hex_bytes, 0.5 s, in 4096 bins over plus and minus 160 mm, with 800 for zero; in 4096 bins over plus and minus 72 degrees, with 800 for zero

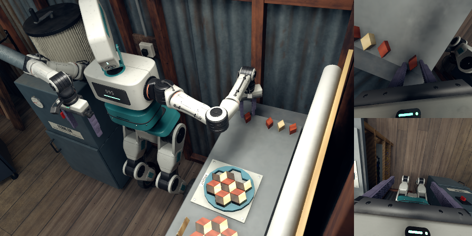R -534 898 864, 0 100 0, -88 0 47, 128. L 170 1154 1088, 0 100 0, -99 0 -11, 46. Base. Camera 2073, -12 71 69, 99 16 0

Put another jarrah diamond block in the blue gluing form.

800800800800800800000800801851800800800D88800800800
